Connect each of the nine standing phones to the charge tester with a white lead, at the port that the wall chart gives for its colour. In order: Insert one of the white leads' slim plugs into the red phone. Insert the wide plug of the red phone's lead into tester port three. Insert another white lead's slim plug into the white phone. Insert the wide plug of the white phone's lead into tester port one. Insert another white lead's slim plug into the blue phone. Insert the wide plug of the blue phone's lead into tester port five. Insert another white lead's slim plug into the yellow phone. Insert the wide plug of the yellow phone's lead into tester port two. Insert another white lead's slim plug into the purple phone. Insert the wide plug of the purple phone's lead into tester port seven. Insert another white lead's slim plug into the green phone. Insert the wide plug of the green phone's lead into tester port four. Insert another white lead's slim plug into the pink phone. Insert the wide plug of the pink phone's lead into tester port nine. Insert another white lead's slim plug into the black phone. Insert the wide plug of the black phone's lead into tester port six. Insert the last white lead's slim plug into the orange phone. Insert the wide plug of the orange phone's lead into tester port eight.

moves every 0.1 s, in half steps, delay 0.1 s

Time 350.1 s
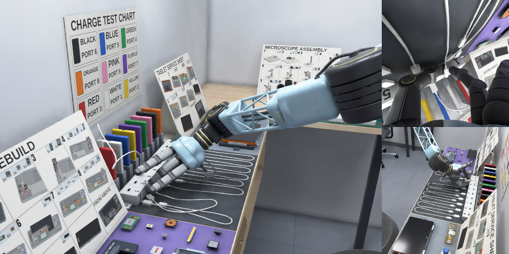C521 R475636483426563475486449415014t500481675i530623659m500518678r470623659e580543411

Rt500503501m500495500r500502498
R489498497t500499500m500498499
Rt500502499i500500499m500494497r500501499
Rt500505498i500496503m500490495r500497502
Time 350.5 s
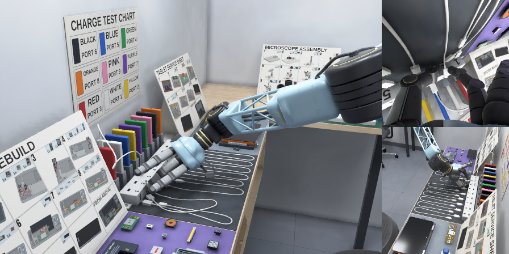C521 R475637482427563475485449415010t500482676i530623659m500515679r470622659e580543411

Rt500507498i500493506m500489496r500493506
Ri500493505r500492507
Ri500495504m500491497r500494505
R495494496i500495503r500495504
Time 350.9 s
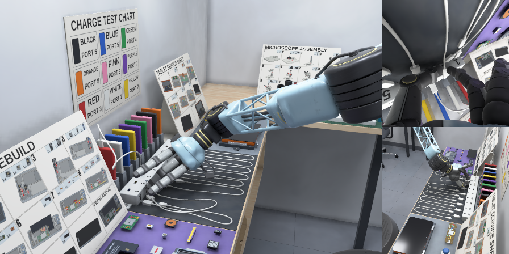C521 R475637482427563475485449415008t500482675i530613667m500513677r470613667e580543411

R502490495i500493504r500496503
R506492494i500495503
R511496496i500493504m500492497r500498501
Rt500504499i500494503m500496499r500499500
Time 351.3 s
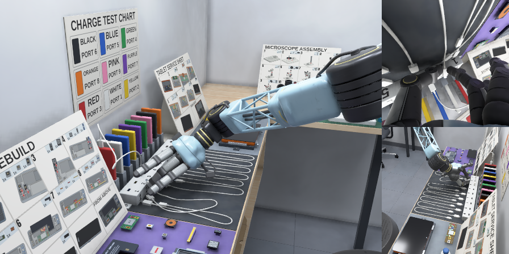C521 R476635481426562474486449415007t500483675i530606671m500513678r470609670e581542411

Rt500503499i500497501m500497499r500503498
Rr500501499
Ri500503498
Ri500504498r500502498
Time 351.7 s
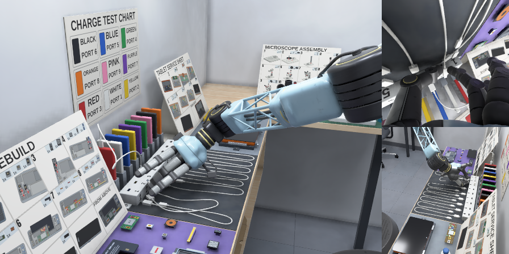C521 R476635481426562474487449415008t500483676i530602672m500514678r470609669e581542410

Ri500504498r500501499
Rr500499500
hold
R500500500499500498500
R498498505499498487500
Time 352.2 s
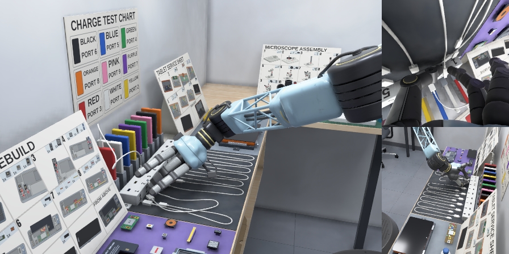C521 R477635481426562474487449415008t500483676i530606670m500514678r470608669e581542410

R496498514500496475500
R493500513500498479500t500504498m500495498r500499501
R493504508t500505498i500499501m500494498r500497502
R497502502t500504498i500497501m500495498r500496502
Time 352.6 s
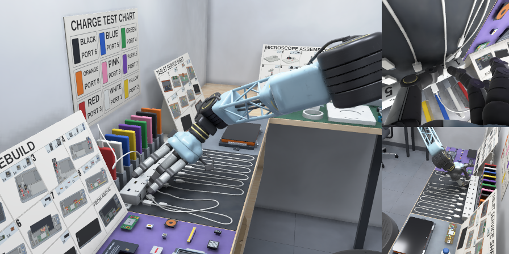C521 R476636483435571473482450415008t500483675i530606670m500514678r470608670e577537414

Rt500503499i500499501r500498501
hold
Ri500502499r500502499
Ri500501499r500502499
